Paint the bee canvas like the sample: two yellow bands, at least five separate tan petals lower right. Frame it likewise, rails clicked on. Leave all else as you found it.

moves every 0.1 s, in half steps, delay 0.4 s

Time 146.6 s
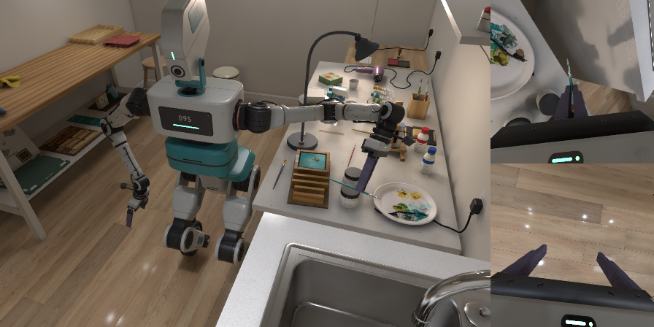C537 R347831582467594510529500596128e342703604 L593696475469587461442451435007e579669560

L601522556524470495500e509452481
L601522556523468494500
L601522556523468491500
L601522556523470491500
L598524555520470490500
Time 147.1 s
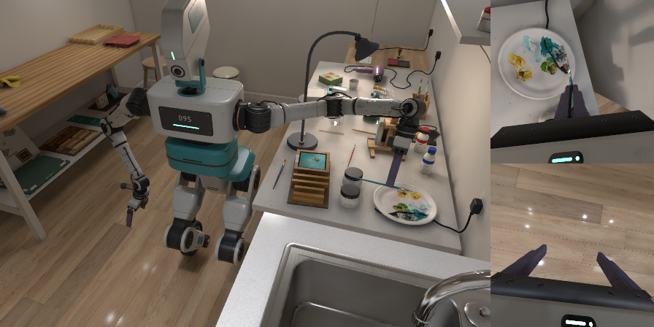C537 R347830582467594510529500596128e342703604 L624701487484594470459466416007e581658556

L581526555516480488500
L561528557513492488500
L541530557512504489500
L528534553510512490500
L523534553507514490500
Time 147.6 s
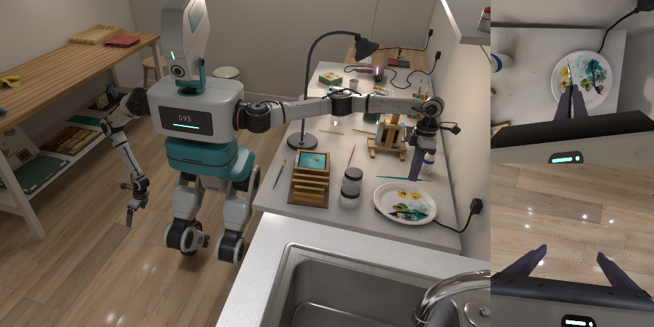C537 R347830582467594510529500596128e342703604 L649707502497599485481485403007e584652544

L520534552506514491500
L519532550507514493500e498522518
L517532544508512494500e498520511
L512528531505508497500
L507522517503504498500
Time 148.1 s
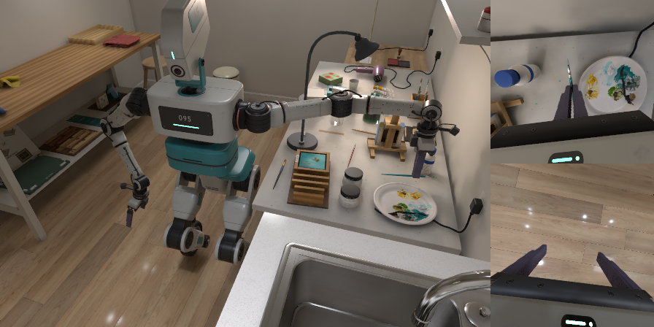C537 R347830582467594510529500596128e342703604 L656715516504600493472494404007e584653546

L503520505
L500518500
L502514499
L500510500499500498500
L500506500
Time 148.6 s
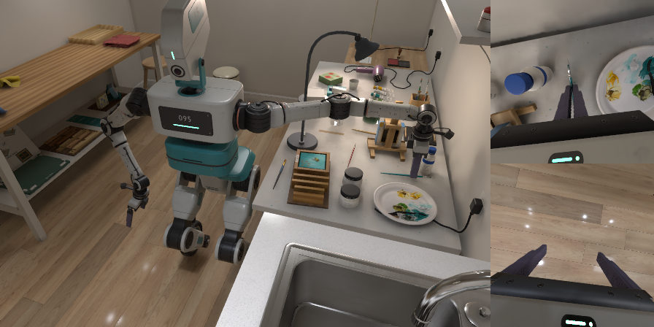C537 R347830582467594510529500596128e342703604 L660723524508600497464500407007e583657549

hold
L502502499
hold
L502502499499500498510
L502502499499500498507
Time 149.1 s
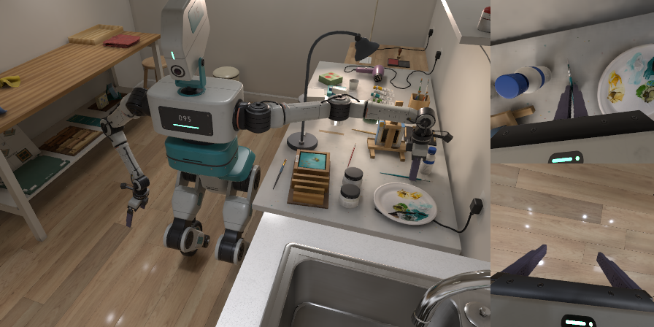C537 R347831582467594510529500596128e342703604 L660725524508600497464500407007e583659550

hold
hold
L502502499500500500514
hold
hold
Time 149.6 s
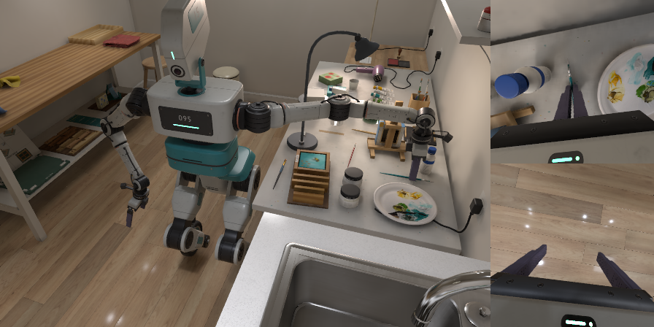C537 R347831582467594510529500596128e342703604 L660726524508600497464500407012e583659550

hold
hold
hold
L500498500
L500490500
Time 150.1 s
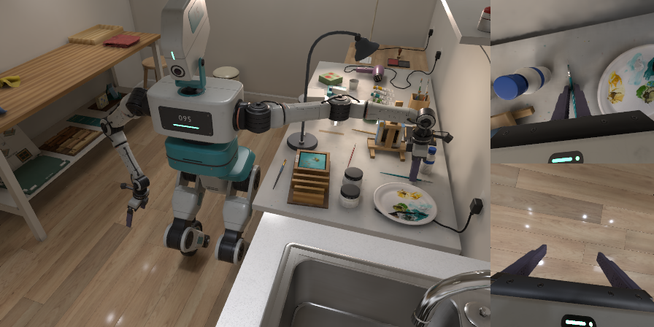C537 R347830582467594510529500596128e342703604 L660726524508600497464500407017e583659549

L500478500
L499460498
L494446495498502501500
L477450475495510506500
L457464450489520513500
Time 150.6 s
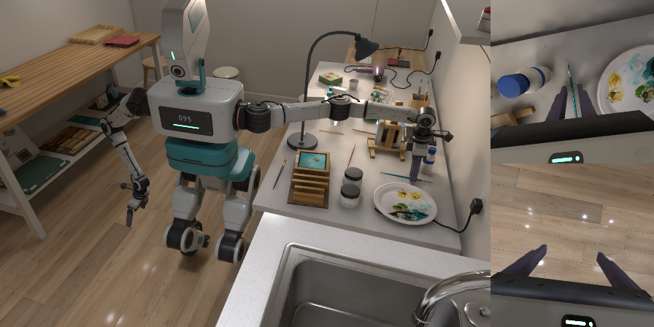C537 R347830582467594510529500596128e342703604 L660724524508600497464500407026e583659549

L441478427484526519500
L430486415481530521500
L423490410478532521500e504520492
L423490410475532520500e505528489
L423490410473532521500
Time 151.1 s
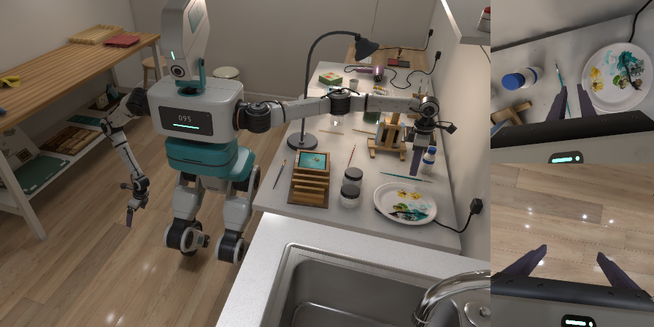C537 R347830582467594510529500596128e342703604 L653713516501600491455492411026e583653550

L423490410472532520500
L423490410471530518500
L425488411470528516500
L426488413469528515500e500534483
L424488414468528513503e500538480
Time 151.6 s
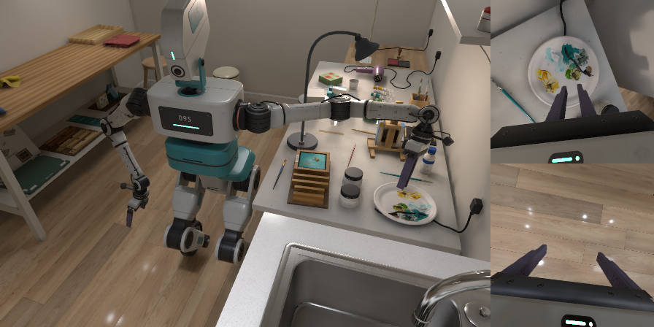C537 R347830582467594510529500596128e342703604 L632710492476593472435464433026e584658547

L420484429473528510500
L415480453478526503508
L408474482485524496500
L400470505493526490505e489516543
L398466516498526487500e490512537
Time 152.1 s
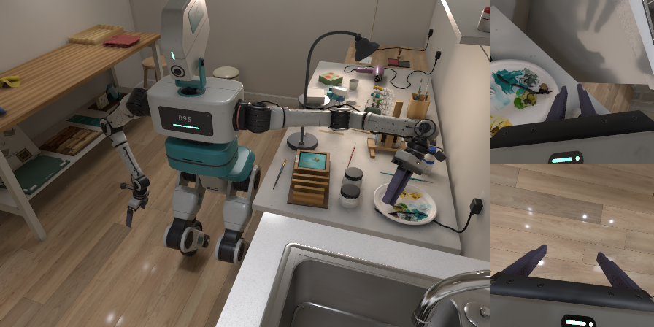C537 R347830582467594510529500596128e342703604 L609706466453577457427439469026e584668543

L400466518498526487505e492500533
L400468518498526487500e494490529
L400466518499528488505e497490517
L398466519499528488500e500496503
L400466518497528490505e502490499
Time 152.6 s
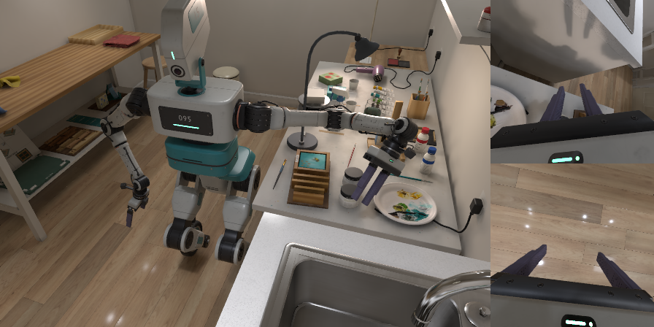C537 R347831582467594510529500596128e342703604 L585699465451578462418444491044e582671550

L400466518499528491500e505480494
L398466516499528491505e509480481
L397466514499528491500e511484467
L398466516500528493505e512486452
L398466516500530493500e514486441
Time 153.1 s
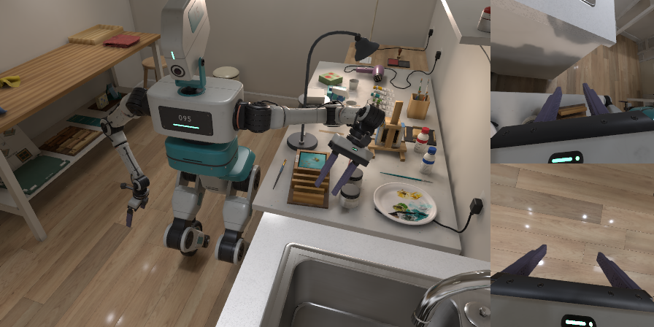C537 R347831582467594510529500596128e342703604 L557689470452583473412454515054e581669554

L398466516498530494505e511478426
L397466517499530496500e508476415
L398466516499530496505e504474402
L398466516499530496500
L398466516500528497505
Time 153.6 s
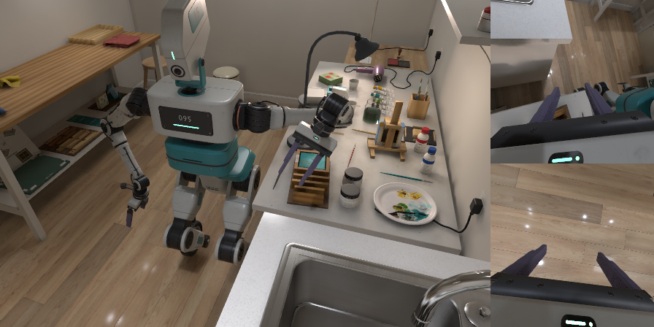C537 R347831582467594510529500596128e342703604 L529680474454587485416463539069e584664543

L398464516500528497500
L398466516499530498503
L399476513496532498500
L400488515493534493500e428460385
L403510515486538490500e415458398
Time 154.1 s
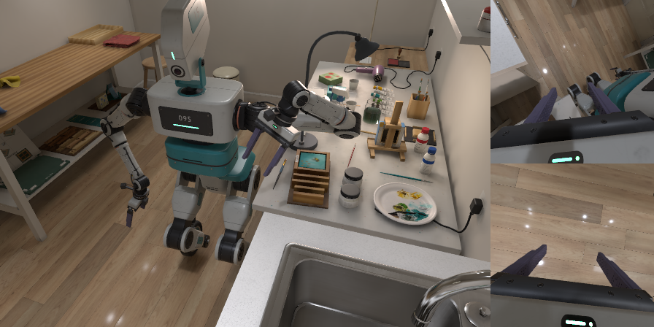C537 R347830582467594510529500596128e342703604 L498670479457590498429468563079e581654507

L407534515480540485500e408462409
L410548515477542482500
L409550513477544482500
L409550513479544481500
L410552515480544480500
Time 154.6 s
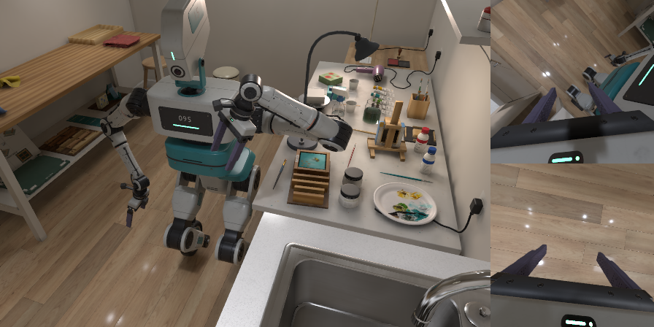C537 R347831582467594510529500596128e341703604 L474668483464593503450478584082e565645481

L410552515483546480500
L409550513485546479500
L410550512485546479500
L412548514488546479500
L427540511492538481500
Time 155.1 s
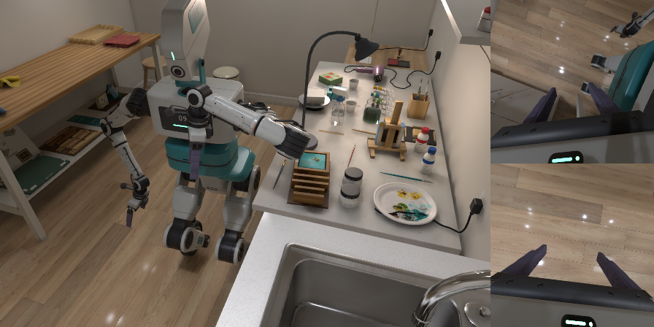C537 R347830582467594510529500596128e341703604 L449682487484599495487503599082e529637460

L447528506495526486500
L472516503498514494500
hold
L499500498498500501500
hold
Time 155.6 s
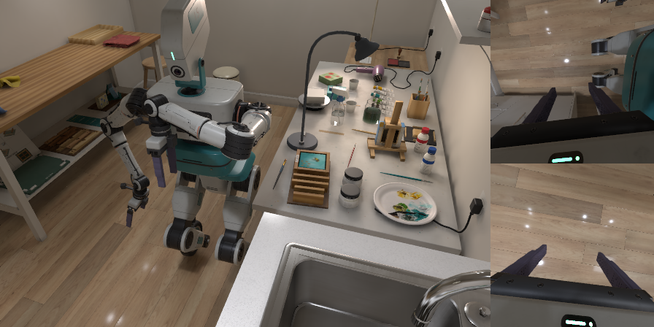C537 R347831582467594510529500596128e341703604 L426695491501599487529512595082e488636460

hold
R500494500e500494500 L500494500e504488499
R500480500e500480500 L500482500e504476499
R500466500e500466500 L500466500e503464500
R500454500e496456501 L502454499e503458500
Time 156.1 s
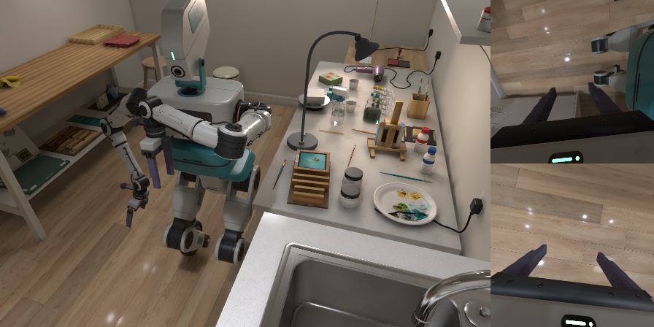C537 R347831582467594510529500596128e341703604 L424696491502599486531513594082e486636460

R500454500e496456501 L500452500e503458500
R500458500e498458501 L500458500e500460500
R500460500e500460500 L500460500e500462500
R500462500e500462500 L500462500e500462500
R500464500e502464499 L500464500e500464500
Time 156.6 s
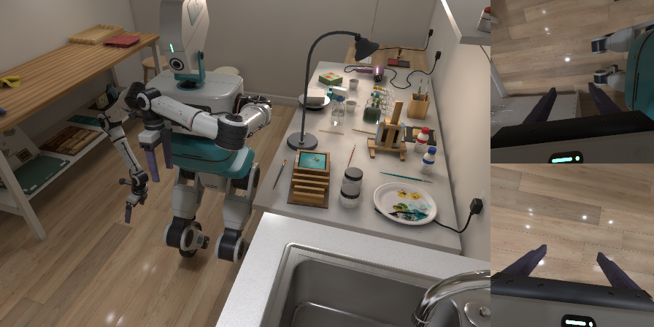C537 R347822582467594510529500596128e341697604 L424687491501599486531513594082e487629461

R500466500e504464499 L500468500e500464497
R500476500e509472499 L500478500e500470497
hold
L500498500
hold
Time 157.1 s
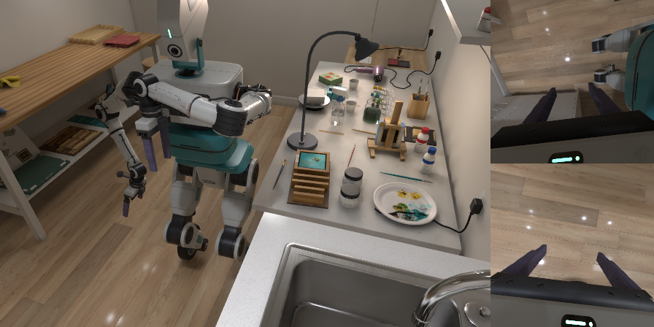C537 R347811582467594510529500596128e341686604 L424676491502599486531513594082e487618461

hold
hold
B499500500
B496500500
B491500500
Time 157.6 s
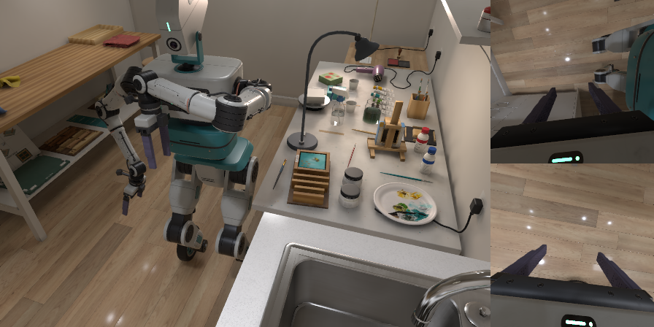C537 R347809582467594510529500596128e342682604 L424674491502599486531513594082e487614460

B485500500
B479500500
B473500500
B468500500
B463500499
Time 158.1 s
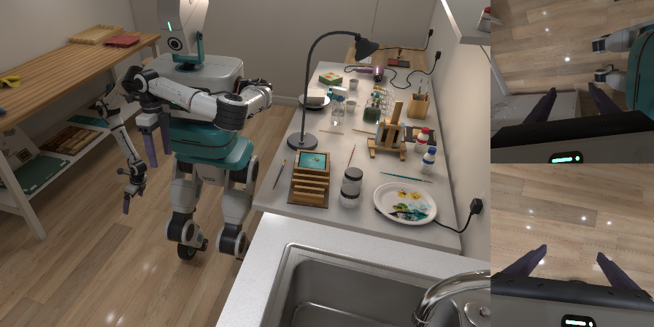C537 R348809585467594510529500596128e342682606 L425674494502599486531513594082e487614462

B458500499
B454500500
B449500500
B445500499
B442500499
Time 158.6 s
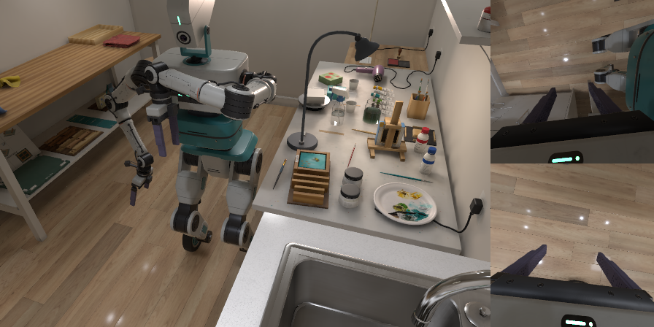C537 R354809603467594510529500596128e348682626 L431674512502599486531513594082e493614481

B439500500
B436500500
B433500499
B431500499
B429500499
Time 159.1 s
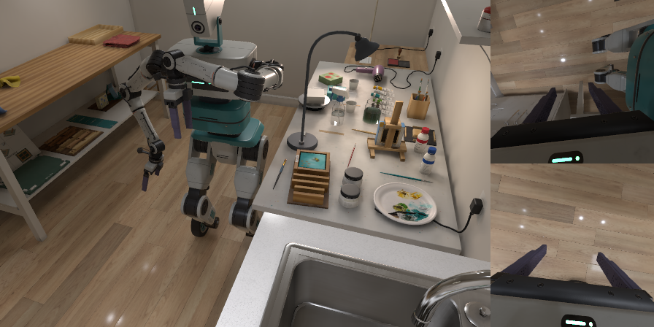C537 R362809630467594510529500596128e356682649 L439674538502599486531513594082e500614504

B428500500
B427500500
B427500499
B428500499
B429500499
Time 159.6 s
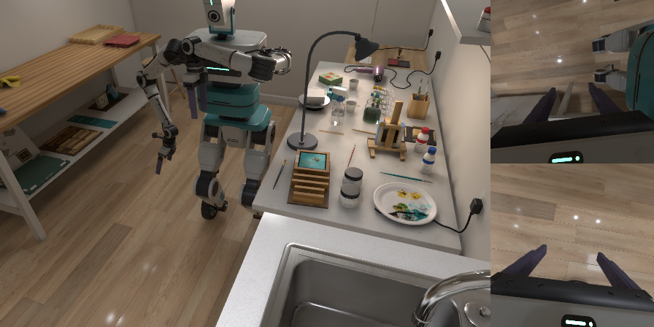C537 R373809666467594510530500595128e367682685 L450674575501599486531513594082e511614540

B429500499
B431500499
B433500500
B435500500
B438500500
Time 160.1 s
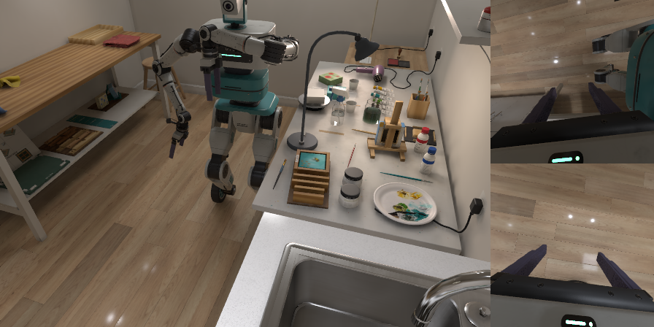C537 R386809704467594510530500595128e379682723 L462674613501599486532513594082e523614578

B442500499
B445500499
B449500499
B454500500
B458500500
